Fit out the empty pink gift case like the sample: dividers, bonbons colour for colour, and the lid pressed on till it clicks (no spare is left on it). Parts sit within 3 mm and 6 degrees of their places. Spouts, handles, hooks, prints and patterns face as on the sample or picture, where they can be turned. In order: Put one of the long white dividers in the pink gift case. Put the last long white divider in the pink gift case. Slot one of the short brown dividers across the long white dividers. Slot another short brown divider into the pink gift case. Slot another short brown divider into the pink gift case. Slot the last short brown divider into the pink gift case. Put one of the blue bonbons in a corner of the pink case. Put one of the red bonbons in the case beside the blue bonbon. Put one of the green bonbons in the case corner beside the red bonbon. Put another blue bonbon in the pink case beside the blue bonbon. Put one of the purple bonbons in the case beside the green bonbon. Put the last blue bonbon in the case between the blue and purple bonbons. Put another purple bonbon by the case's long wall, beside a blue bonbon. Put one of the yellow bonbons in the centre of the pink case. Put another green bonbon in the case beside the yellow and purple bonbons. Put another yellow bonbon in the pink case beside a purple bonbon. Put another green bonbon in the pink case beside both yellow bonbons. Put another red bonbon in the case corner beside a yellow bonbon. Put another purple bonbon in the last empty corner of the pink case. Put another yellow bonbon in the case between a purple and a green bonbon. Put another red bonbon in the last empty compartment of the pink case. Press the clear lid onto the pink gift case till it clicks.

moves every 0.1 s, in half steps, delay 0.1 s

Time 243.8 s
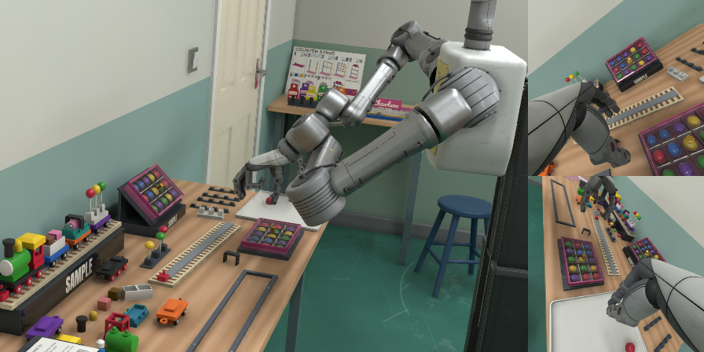C516 R540661814500600500415500447000t517541634i520553635m507547574r489545565e622562869 L509660738496600505599505487069t512492634i526407635m507406635r489456571e540627644

Rt499490500i499516502m500500502r500499503
Rt496479500i498523502m500500505r500499505
Rt496477500i496527501m500500506r500499505
Rt497485500i497518499
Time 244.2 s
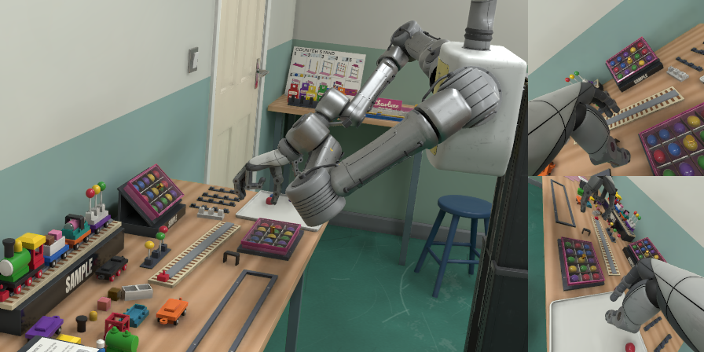C516 R540661814500600500415500447022t514523634i518575637m507547579r489544570e622562869 L509660738496600505599505487069t512492634i526407635m507406635r489456571e540627644

Rt499495500
Ri500502498
Rt500501500i500499499
Rt500502500
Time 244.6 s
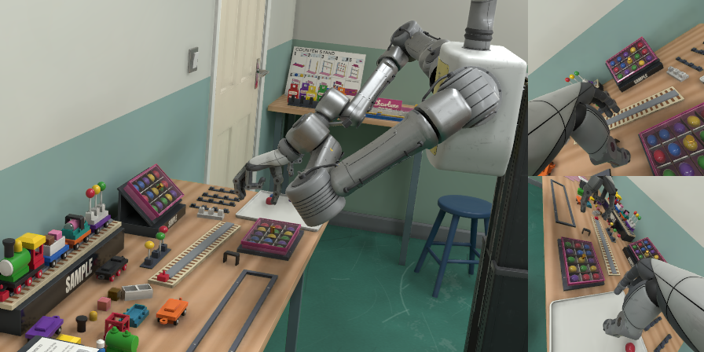C516 R540661814500600500415500447031t513518634i517583635m507547580r489543571e622562869 L509660738496600505599505487069t512492634i526407635m507406635r489456571e539627644

hold
hold
Ri500499500
Rt500501500
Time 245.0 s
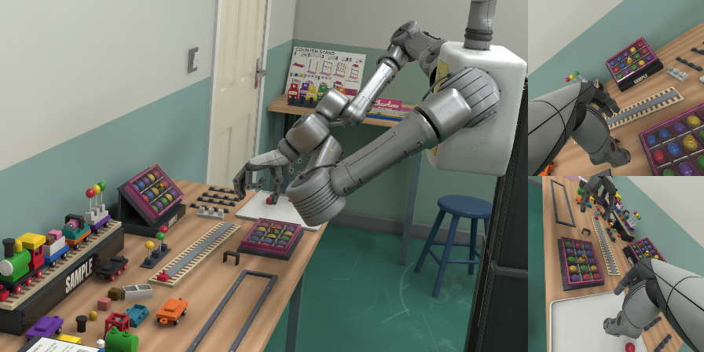C516 R540661814500600500415500447029t513519634i517583635m507547580r489543571e622562869 L509660738496600505599505487069t512492634i526407635m507406635r489456571e539627644

R502498496
hold
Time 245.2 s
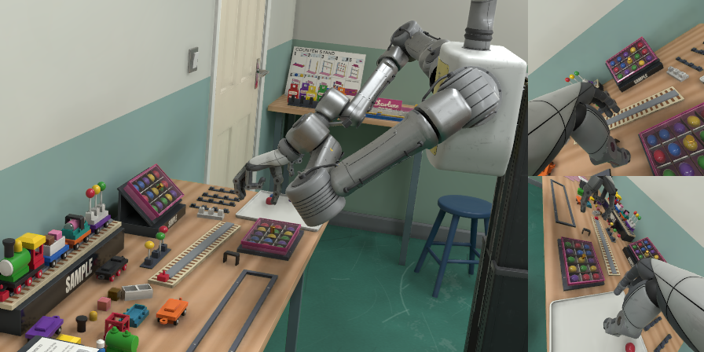C516 R540661814500600500415500447029t514520634i517582635m507547580r489543571e622562869 L509660738496600505599505487069t512492634i526407635m507406635r489456571e539627644

hold
hold
hold
hold
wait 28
done
